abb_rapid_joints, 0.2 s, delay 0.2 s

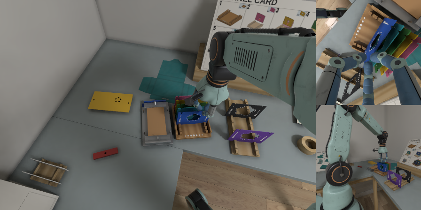R joints 30 0 113 7 57 -2, 334 -187 137, 1 0 -100, 85 -53 1, 9, tips 0 -12 147, 10 7 147, -11 6 146. Torso joints 155. Base. Camera 168 127 638, 45 -32 -83, -58 -81 0
MoveAbsJ [30.4,0.1,112.6,7.4,57.3,-1.8], vmax, fine, tool0;
g_MoveTo 8.7;
Set_thumb [0.0,-12.5,146.8];
Set_index [10.3,6.8,146.9];
Set_middle [-10.6,6.0,146.5];
Set_torso [155.0];
Set_base [0.0,0.0,0.0];

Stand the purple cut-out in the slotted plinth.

MoveAbsJ [43.3,-3.6,118.5,9.4,56.8,-11.3], vmax, fine, tool0;
g_MoveTo 9.0;
Set_thumb [0.0,-12.3,146.8];
Set_index [10.8,6.9,146.9];
Set_middle [-11.2,6.8,146.5];
